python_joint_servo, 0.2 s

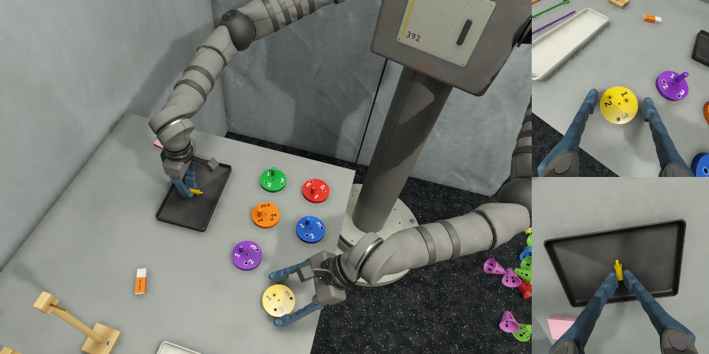R joints 67 36 -71 59 -142 103 -125, 655 -353 17, 1 -2 -100, 92 40 0, 10. L joints 57 19 -64 64 -129 52 -25, 741 28 22, 48 -50 -72, -72 -69 1, 88. Camera 981 185 873, -46 -37 -80, -62 78 -1
right.servo_j([1.172, 0.636, -1.231, 1.031, -2.472, 1.790, -2.185])
right.gripper.move(0.010)
left.servo_j([0.993, 0.335, -1.114, 1.110, -2.252, 0.904, -0.442])
left.gripper.move(0.088)

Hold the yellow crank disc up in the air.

right.servo_j([1.169, 0.634, -1.232, 1.028, -2.473, 1.787, -2.184])
right.gripper.move(0.000)
left.servo_j([1.027, 0.294, -1.066, 0.889, -1.856, 0.988, -1.090])
